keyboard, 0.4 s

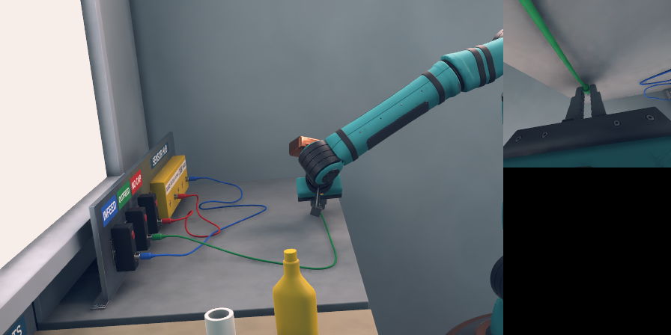R 130 483 1646, -1 68 73, -100 0 -1, 13. Camera 507, -2 22 98, 100 10 0

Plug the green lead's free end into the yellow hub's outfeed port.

> a48 r50 w16 q12 x13
